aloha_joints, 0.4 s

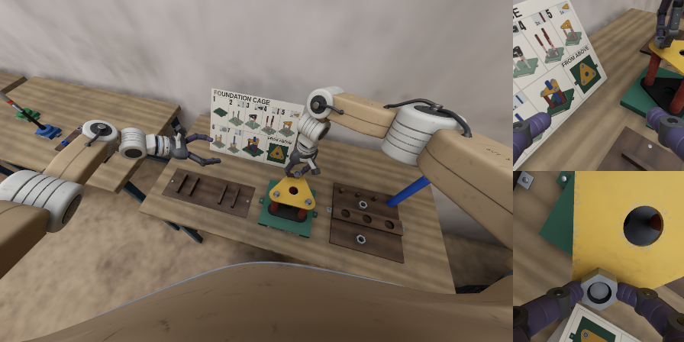R joints 68 12 -83 52 -77 -18 25, 448 -191 172, 0 0 -100, -20 98 0, 23, tips 0 -19 145, 0 20 146. L joints 49 18 -32 39 -68 6 95, 522 109 252, 25 -83 -50, -96 -28 0, 83, tips 0 50 146, 0 -50 146. Torso joints 730. Base. Head -5 57. Camera 87 -6 774, 54 -5 -84, -9 -100 0
[0.856, 0.315, -0.551, 0.678, -1.181, 0.099, 1.658, 0.66, 0.000, 0.050, 0.146, 0.000, -0.050, 0.146, 1.185, 0.209, -1.449, 0.902, -1.352, -0.319, 0.437, 0.18, 0.000, -0.019, 0.145, 0.000, 0.020, 0.146, 0.730, 0.000, 0.000, 0.000, -0.088, 0.996]

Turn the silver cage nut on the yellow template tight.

[0.857, 0.314, -0.552, 0.677, -1.181, 0.100, 1.658, 0.66, 0.000, 0.050, 0.146, 0.000, -0.050, 0.146, 1.115, 0.203, -1.255, 0.862, -1.411, -0.473, 1.189, 0.07, 0.000, 0.008, 0.132, 0.000, -0.019, 0.123, 0.730, 0.000, 0.000, 0.000, -0.089, 0.994]
